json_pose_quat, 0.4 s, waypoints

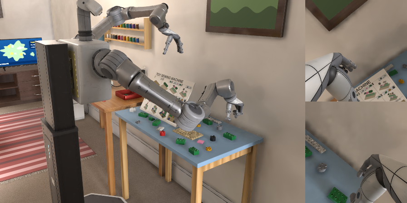R 741 -351 116, 0 0 -100, 100 8 0, 28, tips 15 20 122, 17 82 123, 7 47 80, -11 43 71. L 622 43 454, 0 0 -100, -100 0 0, 104, tips 9 10 133, 25 -112 135, 6 -113 135, -11 -113 131. Base. Camera -429 -1302 687, 53 79 -31, 83 -56 -1
{"right": {"position": [0.741, -0.351, 0.116], "rotation": [0.001, -0.678, -0.735, 0.001], "gripper": 0.028, "thumb": [0.015, 0.020, 0.122], "index": [0.017, 0.082, 0.123], "middle": [0.007, 0.047, 0.080], "ring": [-0.011, 0.043, 0.071]}, "left": {"position": [0.622, 0.043, 0.454], "rotation": [0.000, 0.707, -0.707, -0.002], "gripper": 0.104, "thumb": [0.009, 0.010, 0.133], "index": [0.025, -0.112, 0.135], "middle": [0.006, -0.113, 0.135], "ring": [-0.011, -0.113, 0.131]}, "base": [0.000, 0.000, 0.000]}

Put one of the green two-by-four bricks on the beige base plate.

{"right": {"position": [0.734, -0.348, -0.002], "rotation": [-0.001, -0.716, -0.698, 0.001], "ring": [-0.010, 0.043, 0.071]}, "left": {"position": [0.621, 0.043, 0.455]}}
